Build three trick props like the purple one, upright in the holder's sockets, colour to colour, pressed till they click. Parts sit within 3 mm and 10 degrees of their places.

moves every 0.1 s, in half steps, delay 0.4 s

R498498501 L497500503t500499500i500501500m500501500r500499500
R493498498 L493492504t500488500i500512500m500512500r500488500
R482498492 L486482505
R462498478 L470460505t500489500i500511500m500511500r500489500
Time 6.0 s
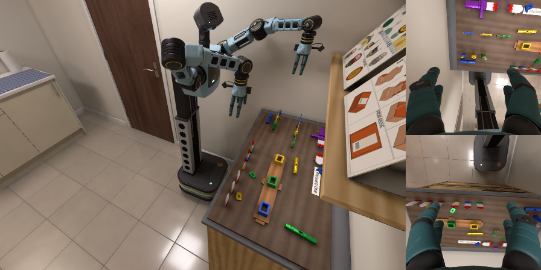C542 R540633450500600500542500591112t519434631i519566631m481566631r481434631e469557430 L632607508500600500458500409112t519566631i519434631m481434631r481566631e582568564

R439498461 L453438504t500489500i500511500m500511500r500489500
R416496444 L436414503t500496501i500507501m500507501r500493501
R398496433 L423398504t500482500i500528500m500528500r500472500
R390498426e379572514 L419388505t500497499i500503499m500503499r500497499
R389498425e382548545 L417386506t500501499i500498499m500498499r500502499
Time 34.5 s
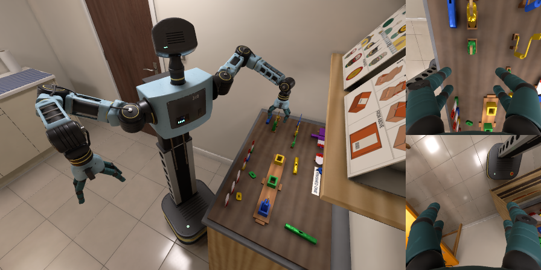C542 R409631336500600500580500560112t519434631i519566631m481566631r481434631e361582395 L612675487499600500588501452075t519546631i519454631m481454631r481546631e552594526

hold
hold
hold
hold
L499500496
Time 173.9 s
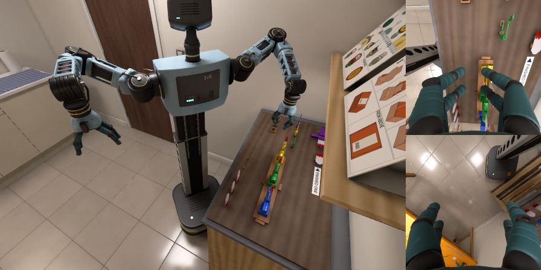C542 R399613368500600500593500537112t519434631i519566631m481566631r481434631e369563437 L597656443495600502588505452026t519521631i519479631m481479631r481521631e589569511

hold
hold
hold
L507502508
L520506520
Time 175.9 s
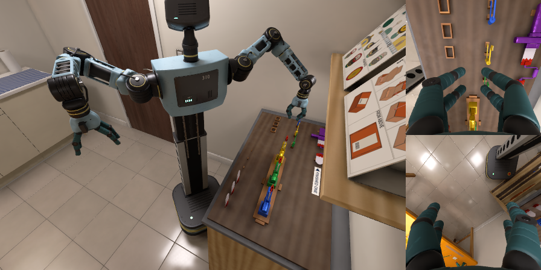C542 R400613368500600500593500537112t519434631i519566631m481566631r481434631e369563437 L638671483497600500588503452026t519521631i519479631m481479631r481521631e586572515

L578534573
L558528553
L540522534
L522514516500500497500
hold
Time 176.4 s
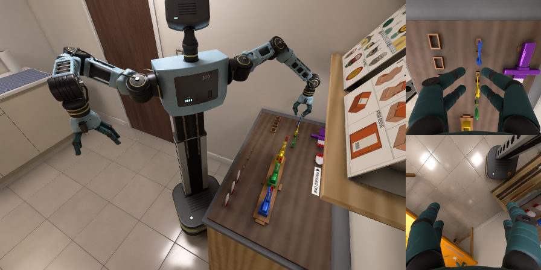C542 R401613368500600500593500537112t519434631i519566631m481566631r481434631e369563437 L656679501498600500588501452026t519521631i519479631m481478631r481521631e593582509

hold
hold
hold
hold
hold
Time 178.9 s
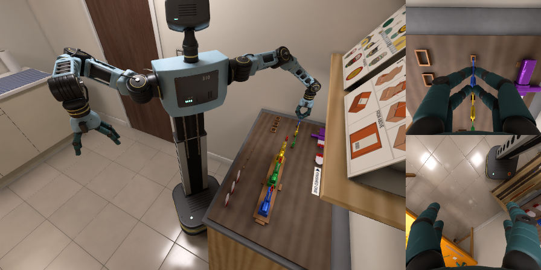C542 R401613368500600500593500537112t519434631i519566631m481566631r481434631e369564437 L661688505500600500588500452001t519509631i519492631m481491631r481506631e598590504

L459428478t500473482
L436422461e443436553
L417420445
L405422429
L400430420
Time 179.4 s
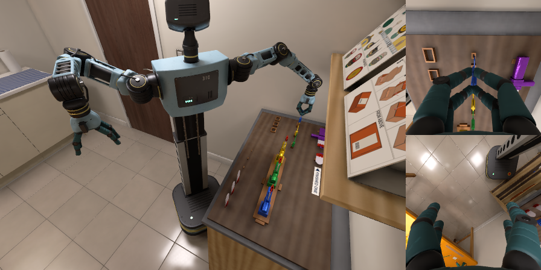C542 R401613368500600500593500537112t519434631i519566631m481566631r481434631e369564437 L659679504500600500588500452000t519505630i519493631m481494630r481504630e593582510

L399438410e446440521
L401444406e454452514
L404450400e464460508
L406454396e476468503
L410458392e489476496
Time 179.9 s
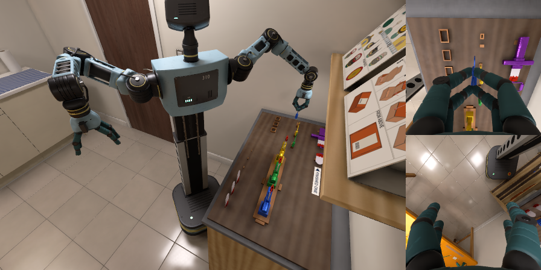C542 R400613368500600500593500537112t519434631i519566631m481566631r481434631e369563437 L642663492501600501588499452000t519505630i519493631m481494630r481504630e580567518

L412460388
L415462386497500503500
L418464383
L420466382
L423466379e553520472
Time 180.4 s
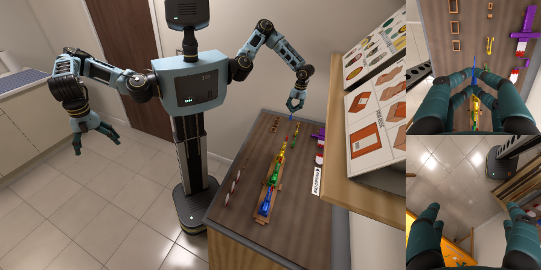C542 R400613368500600500593500537112t519434631i519566631m481566631r481434631e369563437 L623653471501600501588499452000t519505630i519493631m481494630r481504630e575560518

L425466379
L427466378495500504500
L428466376t500474483i500540465
L430466375
L431464374
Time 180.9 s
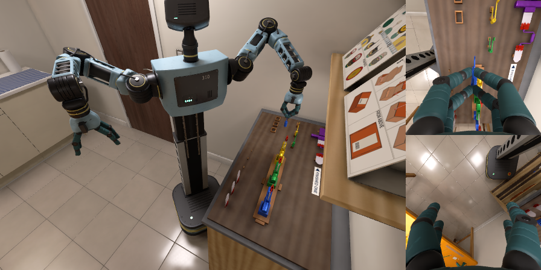C542 R400613368500600500593500537112t519434631i519566631m481566631r481434631e369563437 L606645447501600500588499452000t519505630i519493631m481494630r481504630e584561512

L434464374
L436462373
L439462373
L440460372e530632316
L440460372e507590318
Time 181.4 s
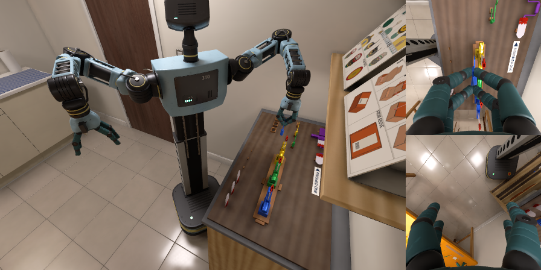C542 R400613368500600500593500537112t519434631i519566631m481566631r481434631e369563437 L592637422500600499588499452000t519506630i519494631m481494630r481504630e602575495

L440460372498500501500e492538331
L440462372e482496343
L442464370497500500500e474466358
L444468370e466448370
L446474369e458440383
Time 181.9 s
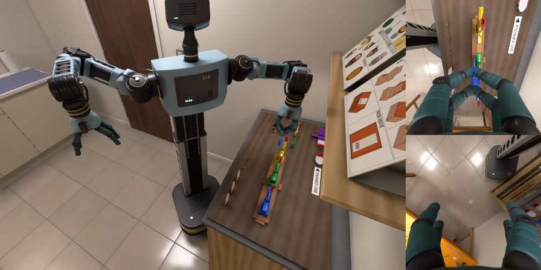C542 R401613368500600500593500537112t519434631i519566631m481566631r481434631e369563437 L580630395499600499588500452000t519506630i519494631m481494630r481504630e609599459

L449484369e449436388
L454502375e441454397
L459522387e440478411
L469546410e449504436
L479564436e462520456
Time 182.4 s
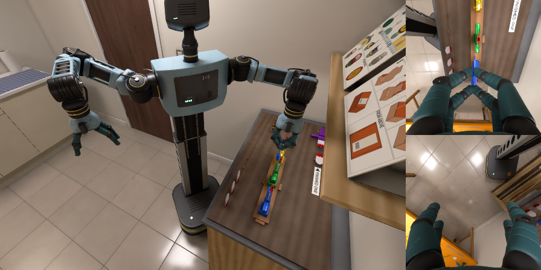C542 R400613368500600500593500537112t519434631i519566631m481566631r481434631e369563438 L568623368498600499588501452000t519506630i519494631m481494630r481504630e601590431

L490564464e480522480
L497554484
L500534497
L501518502497500500500
hold
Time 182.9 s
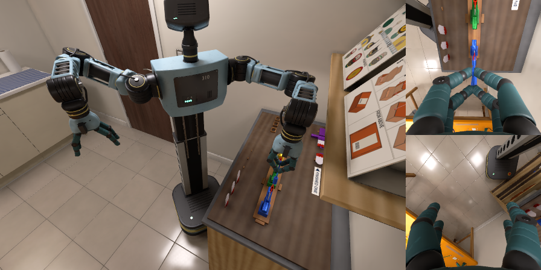C542 R400613368500600500593500537112t519434631i519566631m481566631r481434631e369563438 L560630347499600499588501452000t519506630i519494631m481494630r481504630e591589417

hold
hold
hold
hold
L502498506
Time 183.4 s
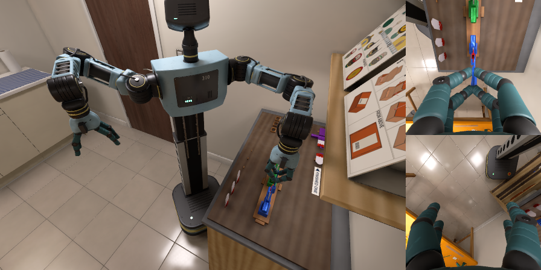C542 R400613368500600500593500537112t519434631i519566631m481566631r481434631e369563438 L560636345499600497588500452000t519506630i519494631m481494630r481504630e591591417

L504498507t500474484i500541464
hold
hold
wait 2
L498500504500500503500
L498502504500502506500
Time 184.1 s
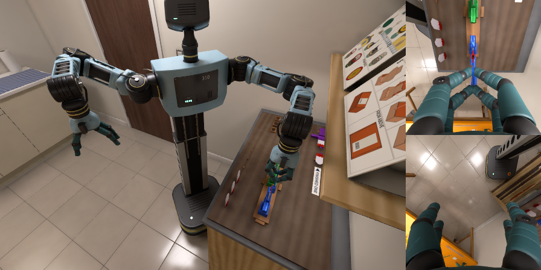C542 R400613368500600500593500537112t519434631i519566631m481566631r481434631e369563438 L560636346499600497588500452000t519506630i519494631m481494630r481504630e591591417

L498504504499502508500
L503508503501502510500
L503510503
L503512503
L503510503
L503510503
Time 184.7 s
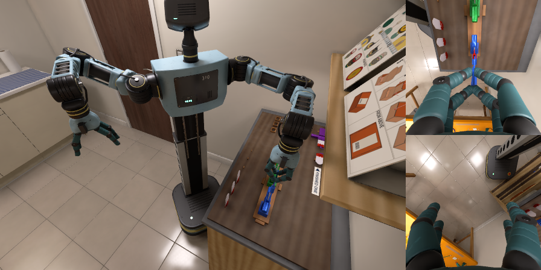C542 R400613368500600500593500537112t519434631i519566631m481566631r481434631e369563438 L560637346495600497587503452000t519506630i519494631m481494630r481504630e592591418

L501510504
L500512503
L500512503
L501512502
L503510503
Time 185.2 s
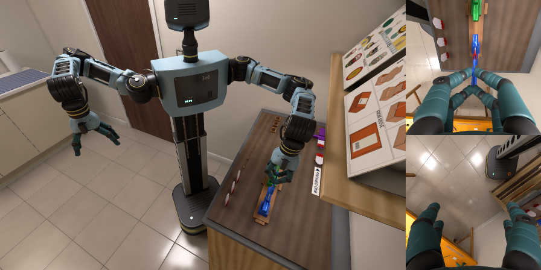C542 R400613368500600500593500537112t519434631i519566631m481566631r481434631e369563438 L560639346493600498587505451000t519506630i519494631m481494630r481504630e592593418

L501510504
L501508504
L500508503
L501510502
L501512502
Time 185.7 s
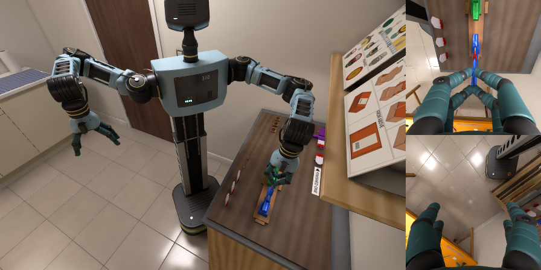C542 R400613368500600500593500537112t519434631i519566631m481566631r481434631e369563438 L560642346493600498587505451000t519506630i519494631m481494630r481504630e592594418

L503514503
L503516503
L503516503
L504500502
L504500502t500473482i500539467
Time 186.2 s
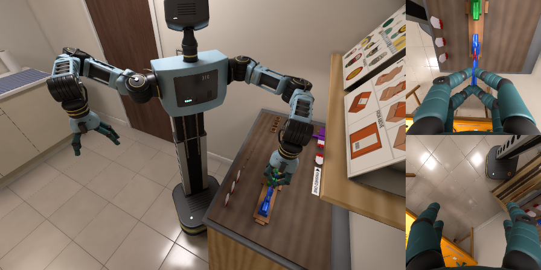C542 R400613368500600500593500537112t519434631i519566631m481566631r481434631e369563438 L560642346494600498587505451000t519506630i519494631m481494630r481504630e592594418

hold
hold
hold
hold
L501500504t500476485i500535473m500532475r500467474
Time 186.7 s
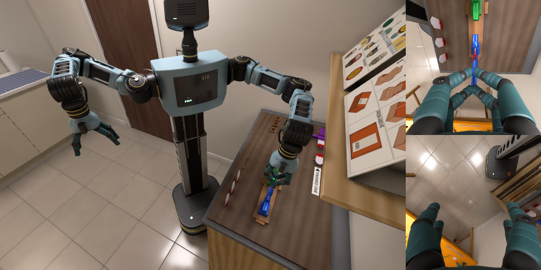C542 R400613368500600500593500537112t519434631i519566631m481566631r481434631e369563437 L560642346494600498587505451000t519506630i519494631m481494630r481504630e592594418

L500496503t500489495i500517491m500515492r500484491
L501486502t500501500i500499500m500499500r500501500
L501470504t500503500i500497500m500497500r500503500
L502444506t500505500i500496500m500496500r500505500
L502424514t500514500i500487499m500488500r500514500
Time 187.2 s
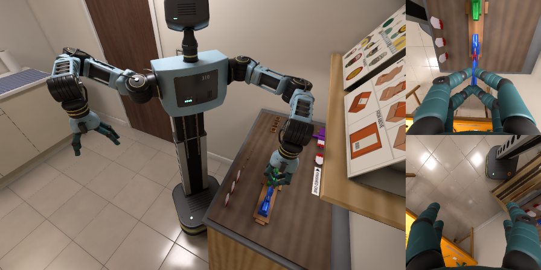C542 R400613368500600500593500537112t519434631i519566631m481566631r481434631e369563438 L560642346493600498587505451000t519506630i519493631m481494630r481504630e592594418

L505422530t500514501i500487500m500488501r500514501
L511436552t500509501i500490500
L520464581i500496500r500506500
L529490608m500497500r500503500
L533514628502500499500
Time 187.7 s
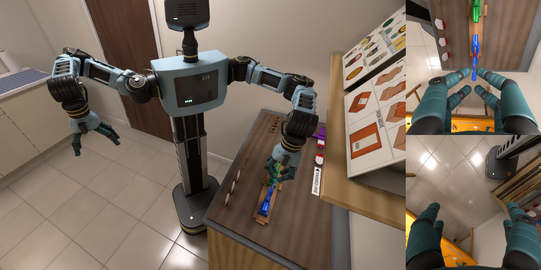C542 R400613368500600500593500537112t519434631i519566631m481566631r481434631e369563438 L560631348493600498587505451019t519518631i519483631m481484630r481515631e593590419

L534528638
L535536642
L535538642504500499500
L538538643
L541536640504500499500
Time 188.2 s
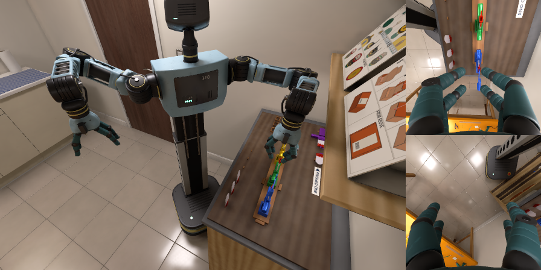C542 R400613368500600500593500537112t519434631i519566631m481566631r481434631e369563438 L566629368494600497587503451026t519521631i519479631m481479631r481521631e604590436

L545534639
L551534636503500497500
L560536634
L566540629503500497500
L575544621
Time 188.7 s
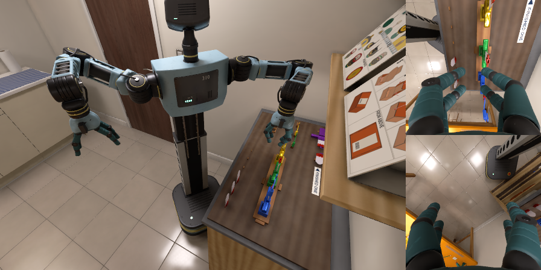C542 R400613368500600500593500537112t519434631i519566631m481566631r481434631e369563437 L574636397495600497587503452026t519521631i519479631m481478631r481521631e610590467

L581548613503500497500e434462625
L588554603503500497500e435470602
L595558595e441476581
L599562588502500496500e453480555
L604566582e465484539
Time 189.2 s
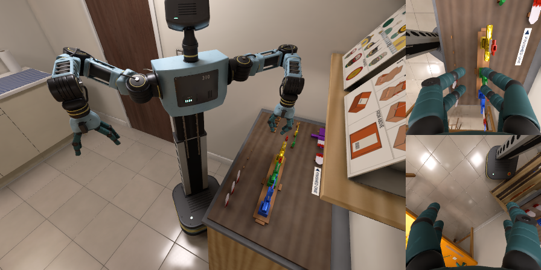C542 R400613368500600500593500537112t519434631i519566631m481566631r481434631e369563437 L588645423496600498588502452026t519521631i519479631m481478631r481521631e601582499

L606570575502500496500
L605574570
L605580568502498496500
L602582562
L594584553502500496500
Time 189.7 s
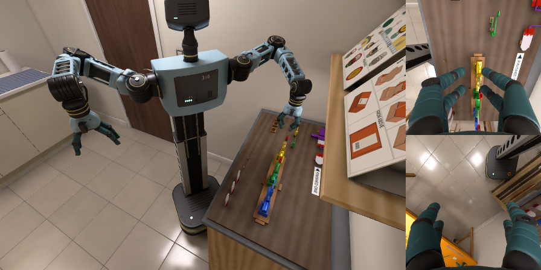C542 R400613368500600500593500537112t519434631i519566631m481566631r481434631e369563437 L609658441498600499587501452026t519521631i519479631m481478631r481521631e591578511

L582582545
L559570531e526526472
L536554516
L515532505
hold
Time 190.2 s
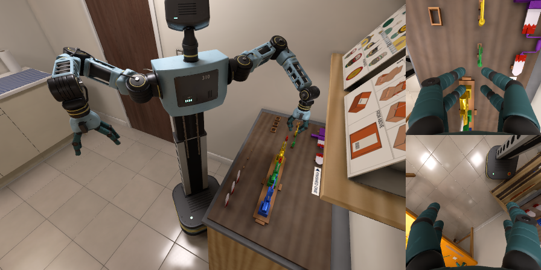C542 R400613368500600500593500537112t519434631i519566631m481566631r481434631e369563437 L629675454499600500588501452026t519521631i519479631m481478631r481521631e595579508

hold
hold
hold
hold
hold
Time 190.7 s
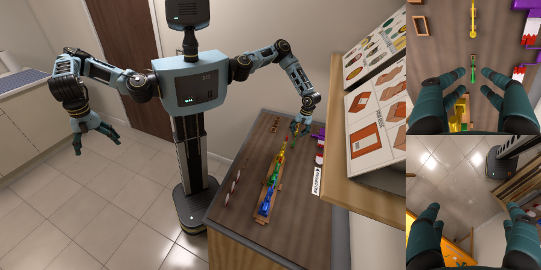C542 R401613368500600500593500537112t519434631i519566631m481566631r481434631e369563437 L634682456499600500588500452026t519521631i519479631m481478631r481521631e597582505

hold
L497500497
hold
L497498497
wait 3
L496516498t500495500i500504500m500504500r500495500
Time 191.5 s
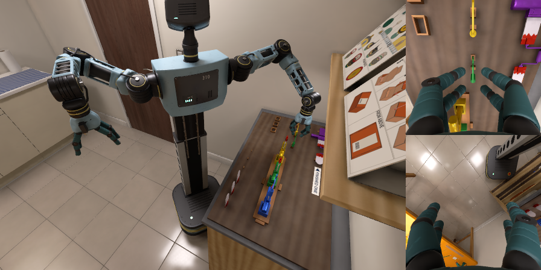C542 R401613368500600500593500537112t519434631i519566631m481566631r481434631e369563437 L634682455500600500588500452026t519521631i519479631m481478631r481521631e597582505

L495530497502498499500
L495538497t500495500i500505500m500504500r500495500
L497532497t500495500i500505500m500504500r500495500
L500520500t500495500i500505500m500504500r500495500
L498510501t500495500i500505500m500504500r500495500
